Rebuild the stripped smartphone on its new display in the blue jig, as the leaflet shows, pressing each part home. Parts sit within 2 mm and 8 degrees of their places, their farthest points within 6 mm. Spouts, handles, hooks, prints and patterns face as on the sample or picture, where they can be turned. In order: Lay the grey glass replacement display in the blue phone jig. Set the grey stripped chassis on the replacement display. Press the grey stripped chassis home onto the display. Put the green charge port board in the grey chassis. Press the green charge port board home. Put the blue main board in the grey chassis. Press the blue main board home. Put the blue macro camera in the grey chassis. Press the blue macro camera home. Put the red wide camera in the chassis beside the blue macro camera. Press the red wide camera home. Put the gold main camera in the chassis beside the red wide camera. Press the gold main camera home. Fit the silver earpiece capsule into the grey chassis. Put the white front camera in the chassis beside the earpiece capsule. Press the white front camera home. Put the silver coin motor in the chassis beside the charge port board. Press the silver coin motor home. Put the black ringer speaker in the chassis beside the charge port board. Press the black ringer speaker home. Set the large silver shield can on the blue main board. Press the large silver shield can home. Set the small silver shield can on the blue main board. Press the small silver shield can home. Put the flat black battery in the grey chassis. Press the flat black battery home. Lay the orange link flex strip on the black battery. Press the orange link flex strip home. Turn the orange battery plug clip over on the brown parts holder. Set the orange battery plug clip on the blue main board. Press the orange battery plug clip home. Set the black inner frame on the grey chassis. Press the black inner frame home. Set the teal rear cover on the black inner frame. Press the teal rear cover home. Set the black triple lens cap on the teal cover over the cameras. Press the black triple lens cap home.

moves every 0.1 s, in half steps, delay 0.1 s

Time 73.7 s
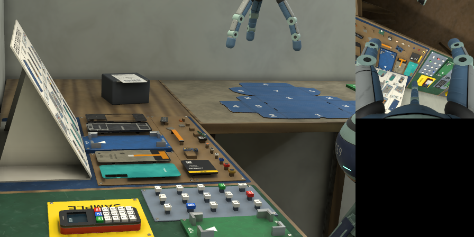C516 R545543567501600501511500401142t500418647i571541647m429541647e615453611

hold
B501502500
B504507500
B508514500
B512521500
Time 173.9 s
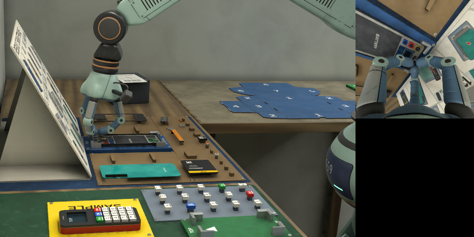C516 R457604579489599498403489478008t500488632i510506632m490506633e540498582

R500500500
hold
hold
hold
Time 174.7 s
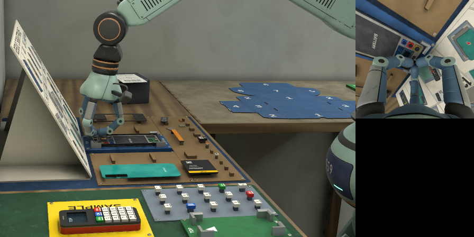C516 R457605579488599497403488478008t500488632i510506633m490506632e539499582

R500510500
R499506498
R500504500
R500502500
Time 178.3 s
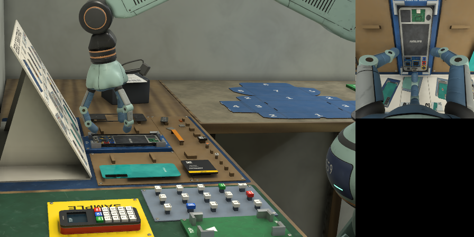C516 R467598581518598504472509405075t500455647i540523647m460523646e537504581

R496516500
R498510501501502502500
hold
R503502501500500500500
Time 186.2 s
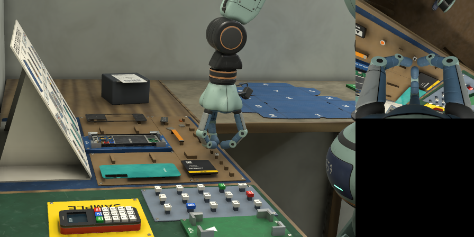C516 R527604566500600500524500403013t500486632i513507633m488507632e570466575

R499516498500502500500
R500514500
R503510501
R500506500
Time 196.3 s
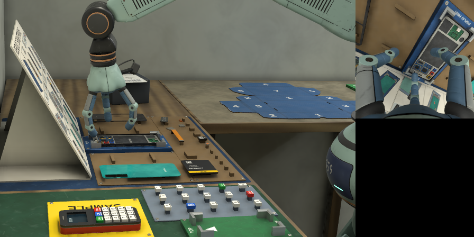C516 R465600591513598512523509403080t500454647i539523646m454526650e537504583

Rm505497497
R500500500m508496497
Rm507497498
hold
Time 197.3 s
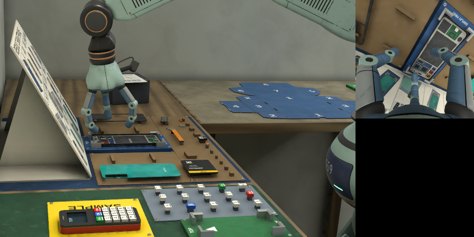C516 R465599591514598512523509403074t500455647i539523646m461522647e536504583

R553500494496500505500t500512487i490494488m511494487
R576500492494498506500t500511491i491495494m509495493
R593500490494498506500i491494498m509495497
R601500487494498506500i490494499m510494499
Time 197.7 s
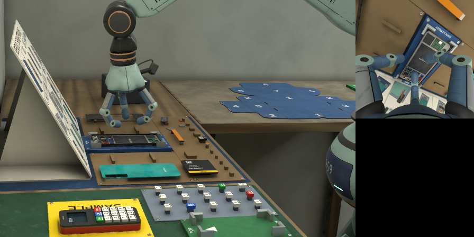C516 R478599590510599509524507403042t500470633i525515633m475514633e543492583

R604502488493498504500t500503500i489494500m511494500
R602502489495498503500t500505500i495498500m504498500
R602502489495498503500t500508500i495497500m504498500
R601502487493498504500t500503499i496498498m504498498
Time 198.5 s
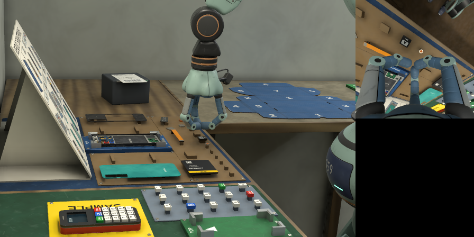C516 R520600584501600501526501404007t500484630i508504629m492505629e568467582

R516518499t500506496i492496494m508495494
R504516500t500502500i501501501m499501501
hold
R500502500498500501500
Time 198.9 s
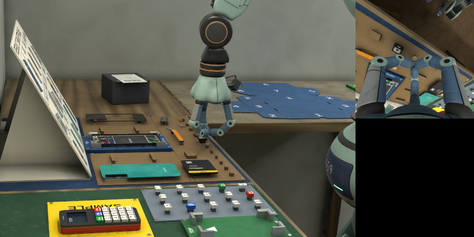C516 R523604584501600501527501404006t500487631i509505630m491505630e568466582

Rt500499501
hold
hold
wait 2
R500506500
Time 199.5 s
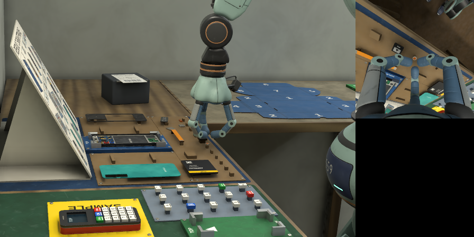C516 R523604584500600500527500404013t500486633i512507633m488507633e568466583

R501512502502500499500
R499514503
R498514501
R500514500
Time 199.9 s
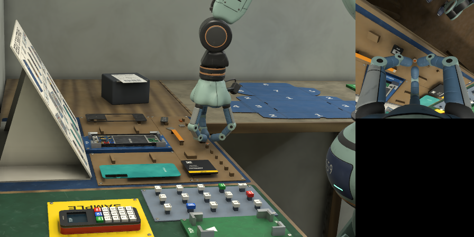C516 R523606584501600501527501404013t500486633i512507633m488507633e566468583

R500510500
R500508500
hold
hold
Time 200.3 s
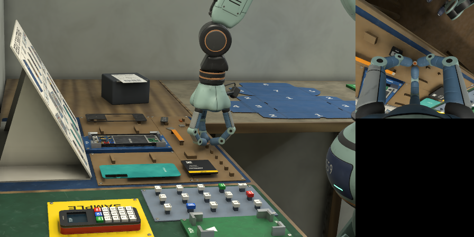C516 R523608584501600501527501404013t500486633i512507633m488507633e565469582

hold
Rt500505500i496498500m504497500
hold
Rt500505500i495497500m504497500
Rt500505500i495497500m505497500
Rt500500499i499499499m501499499
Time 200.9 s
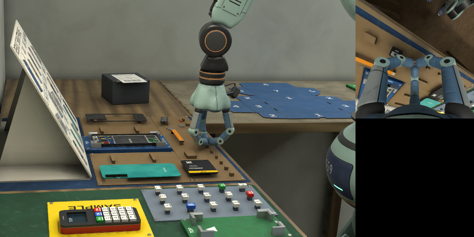C516 R523608584501600501527501404004t500490633i509505633m491505633e565469582

Rt500501498i498499498m502499498
hold
hold
Rt500501499
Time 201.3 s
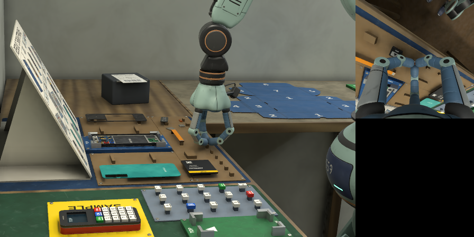C516 R523608584501600501527501404004t500490633i509505633m491505633e565469582

hold
hold
R500492500
R500484500
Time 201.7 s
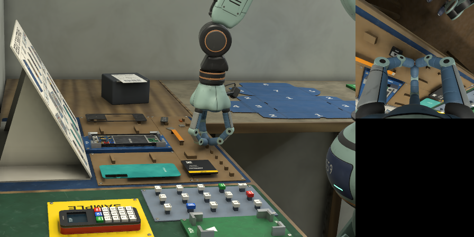C516 R523608584501600501527501404004t500490632i509505633m491505633e565469582

R494478499
R484478498497500499500
R462484496494500499500
R440492491492500498500
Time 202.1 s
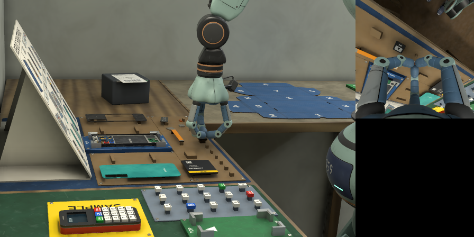C516 R521603584501600500527499404004t500490632i509505633m491505633e567467583

R421500489491500497500
R414502489489500498500
R414502489489500498500
R420500490490500499500
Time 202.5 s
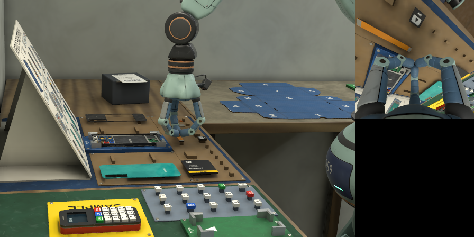C516 R501603581504600491526491404004t500490632i509505633m491505633e557476584

R440500491493500500500
R459502495496500500500
R480502499
R494500499498500501500
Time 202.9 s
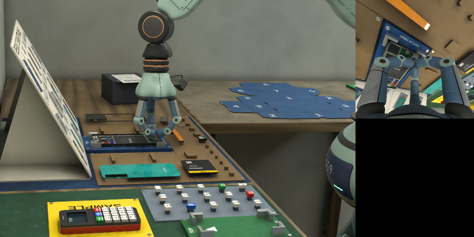C516 R491604580504599488527487404004t500490632i509505633m491505633e552481584

hold
hold
hold
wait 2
R500504500
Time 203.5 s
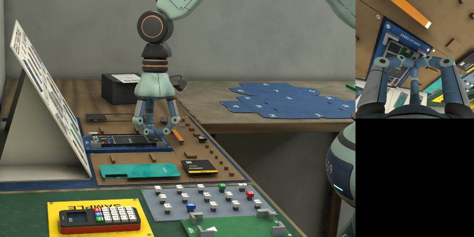C516 R491603579504599487527487405004t500490632i509505633m491505633e552481585

R500510500
R500514500
R500514500
R500510500
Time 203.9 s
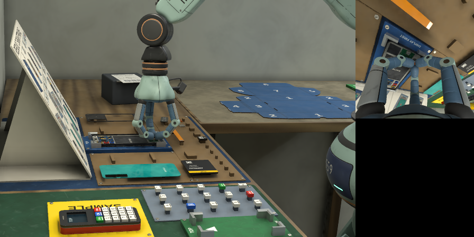C516 R491606579504599487527487405004t500490632i509505633m491505633e551482585

R500506500
R500504500
hold
hold
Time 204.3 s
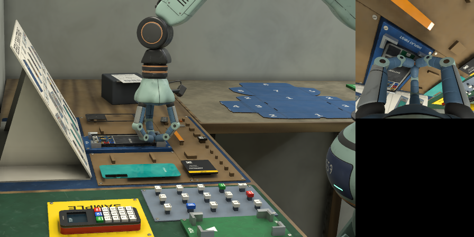C516 R491607579504599487527487405004t500490632i509505633m491505633e550483585

hold
Rt500501500i499499499m501500499
Rt500499500i499500500m501500500
Rt500498500i502501500m498501500
Rt500496500i504502500m496502500
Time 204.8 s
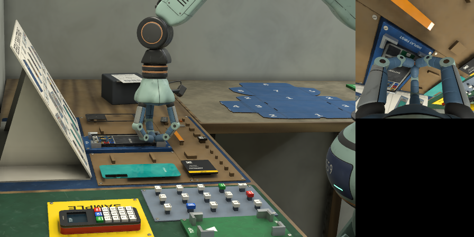C516 R491607579504599487527487405004t500490633i509505633m491505633e550483585

hold
hold
Rt500499500
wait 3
R500480500t500488500i510506500m490506500
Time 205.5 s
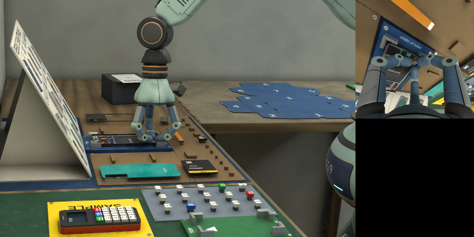C516 R491607579504599487527487405013t500486633i512507633m487507633e550483585

R502462499t500481503i520512507m480512507
R507464503504500500500t500478510i525515514m475515514
R514478510511502495500t500480513i519511512
R522488519522504490500
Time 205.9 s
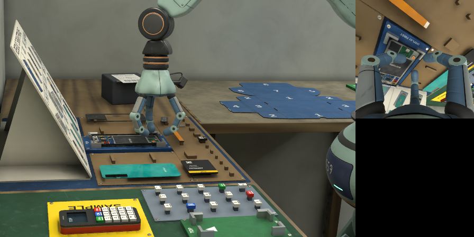C516 R493601580504599490526489404058t500465639i533519643m467519643e554479584

R528492525530504488500
R527494523528504489500t500498501
R520498520522502493500
R512500511512502497500t500498500
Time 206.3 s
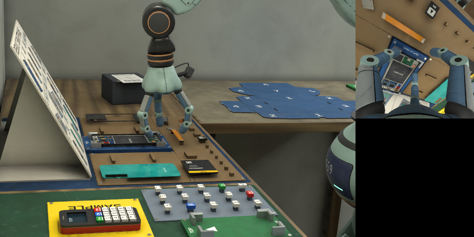C516 R498599585511599507523504403073t500456647i539522646m461523647e555478582

hold
R500500500502500499500t500499500
hold
hold
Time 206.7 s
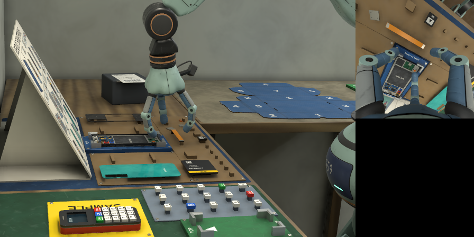C516 R499599587513598512523509403075t500454647i539522646m461523647e555478581

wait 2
R501506502
R503512501
R502512499
R500510500
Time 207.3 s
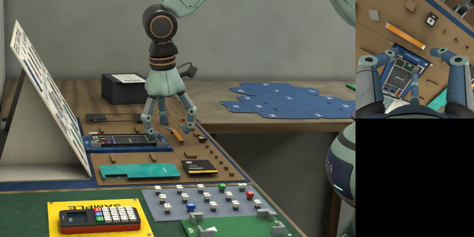C516 R499600587513598512523509403075t500454646i539522646m461523647e554478581

R500508500
R500510500
R500516500
R500522500
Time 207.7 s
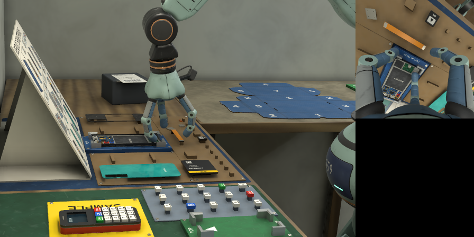C516 R499602587512598512523509403074t500454646i539522646m462522646e553479581

R504528502501500497500m497501501
R505534504
R505532504m494503504
R508530505m493503506
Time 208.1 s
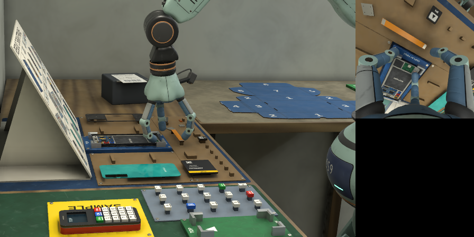C516 R498604586510599510523508403071t500454646i539522646m465521642e553480581

R508530505m491504507
R508528505m490504507
R508518505m488505508
R506508506m487506508
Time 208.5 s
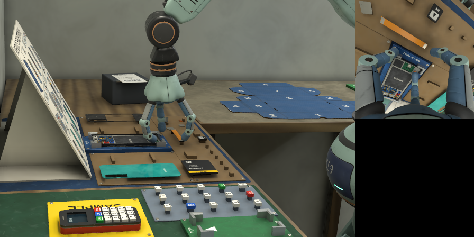C516 R498604586509599510523507403071t500454646i539522646m466521642e553479581

R505496504m487506507
R504490502m487506505
R500488500m488505502
R499488498
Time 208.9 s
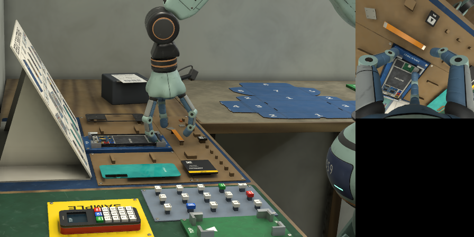C516 R499601587512599511523508403078t500454646i539522646m455525650e555478581

Rm501500498
Rm507497497
Rm509496497
hold
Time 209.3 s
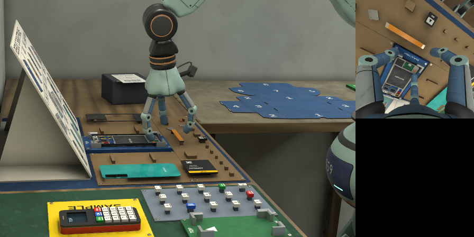C516 R499599587513598512523509403078t500455646i539522646m456524648e555478581

hold
hold
hold
R513500506498500501500t500508494i489494486m511494488
R529500512496500505500t500512489
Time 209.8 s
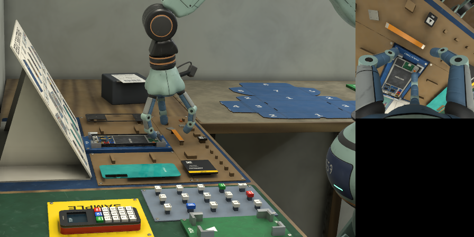C516 R499599587513598512523509403075t500455646i539522646m460523647e555478581

R550500518494500509500t500513487i490494488m510494487
R563500524490500511500t500510491i491495496m509495494
R568502525489500512500t500506496i491494499m509495497
R567504526490502511500t500504499i496497500m505497499
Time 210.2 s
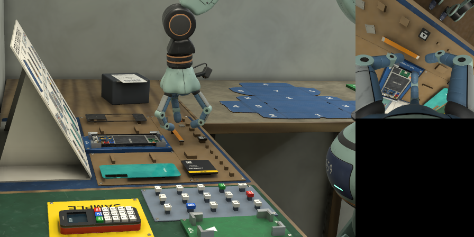C516 R509599590507599507523506403045t500469634i526515633m473515633e562472583

R551510520493502507500t500503500i496497500m505498500
R534514512493500504500t500505500m503498500
R518516505t500503500i499500500m501500500
R504514502500500500500t500507497i493497496m506496496
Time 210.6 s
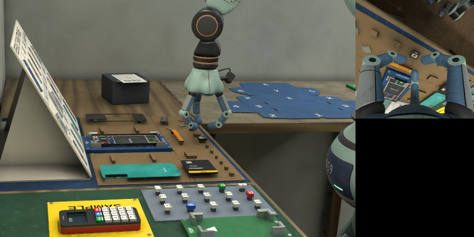C516 R521602594501600500522500402030t500475633i519511633m481511633e568467587

R500508500t500503500i499500500m501499500
Rt500505497i492496496m507496496
R500500500t500498501i501501501m499501501
Rt500499501i502501502m498501502
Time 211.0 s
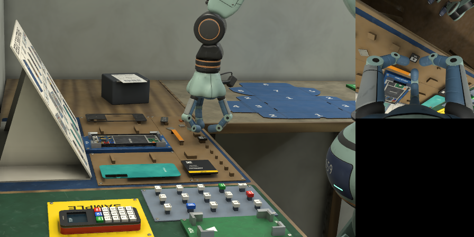C516 R521603594501600501522501402022t500480632i516509631m484509631e567467587

hold
hold
hold
R500506500
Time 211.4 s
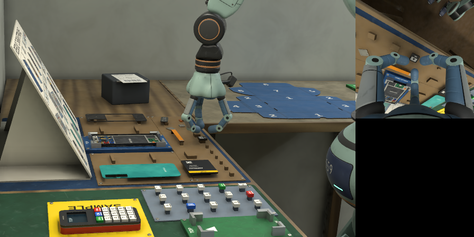C516 R521603594501600501522501402026t500479632i517510633m482510633e567467587

R499514498499500503500i501500500
R499518498
R500516500
R500514500
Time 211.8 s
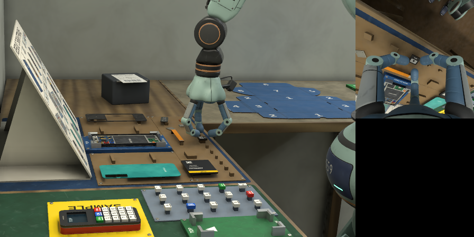C516 R521607594500600501522501402026t500479633i518510633m482510633e565469587

R500512500
R500510500
hold
R500502500
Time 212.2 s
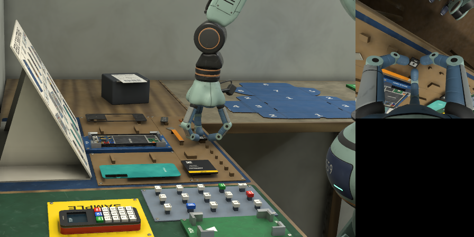C516 R521609594500600500522501402026t500479633i518510633m482510633e563470587

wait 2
Rt500505500i495498500m505498500
hold
R499498498t500505500i495497500m505497500
Rt500500499i498499498m502499498
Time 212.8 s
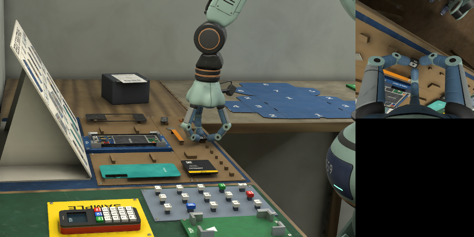C516 R521609594500600501522501402021t500482633i516509633m484509633e563470587

Rt500501499i497498497m503498497
hold
Rt500501499
hold
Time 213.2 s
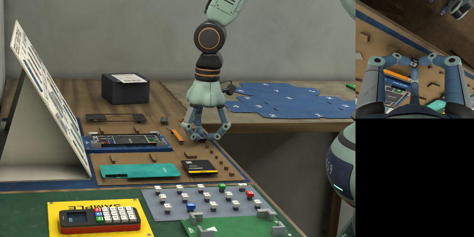C516 R521608594500600501522501402020t500482632i515509632m485508632e564470587

hold
R500494500
R500486500
R496478500501500502500
R484476498
R463482495503500501500
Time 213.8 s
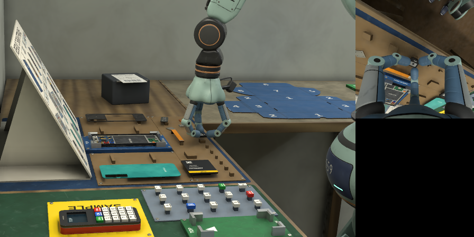C516 R520606594499600501522501402020t500482632i515509632m485508632e566468587

R442492495506500501500
R424498492507500500500
R414500489508500502500
R414500489507500503500
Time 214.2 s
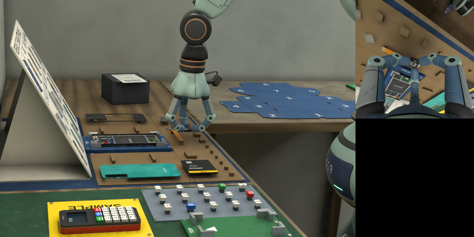C516 R506603593499600505522505403020t500482632i515509632m485508632e560473585

R422500490507500503500
R442500495
R462500496504500502500
R480500499
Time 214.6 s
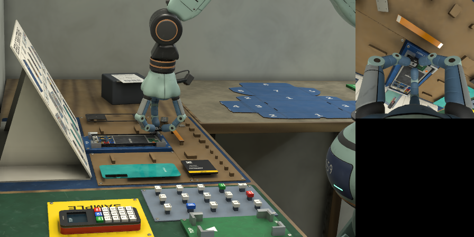C516 R492603591498600509522509403020t500482632i515509632m485508632e554478584

R494500499
hold
hold
hold
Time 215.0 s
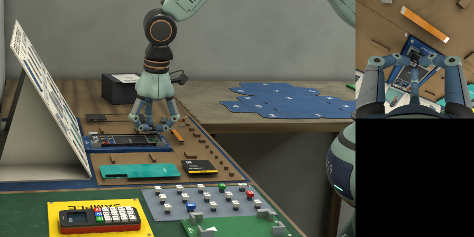C516 R489603591497599510522511403020t500482632i515509632m485508632e553479583

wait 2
R500504500499500498500
R500510500499502498500
R498512501
R500512500499502498500
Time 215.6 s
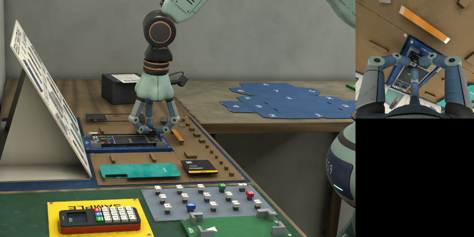C516 R489605591498599510521510403020t500482632i515509632m485508632e552480583

R500510500
R500508500
hold
R500502500i498499499m503500499
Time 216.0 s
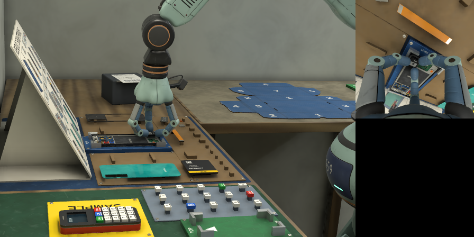C516 R489606591499600509520510403020t500482632i515509632m485508632e551482583

hold
hold
hold
Ri499499499m501500499
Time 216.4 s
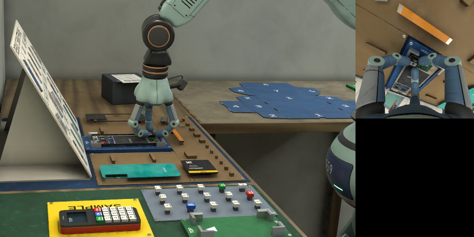C516 R489607591499600509520510403020t500482632i516509633m485509632e551482583

Rt500499500i499500500m500499500
Rt500498500i502501500m498501500
Rt500497500
Rt500498500i503502500m497502500
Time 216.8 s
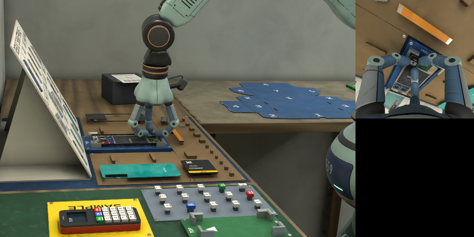C516 R489607591499600509520510403022t500480632i516509633m484509632e551482583

hold
hold
hold
R500482500t500494500i505503500m495503500
R500464500t500487504i515509508m485509508
